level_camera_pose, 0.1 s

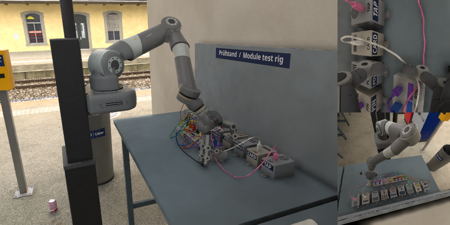R 236 472 1066, 58 80 -15, -80 53 -29, 30, tips 0 -28 158, 30 123 158, 0 26 160, -30 125 157. Base. Camera 554, -1 28 96, 100 3 0
R559618516558580485420553471030t500500500i500500500m500500500r500500500 B500500500

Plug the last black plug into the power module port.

R560618515559580486421554471030i500503497
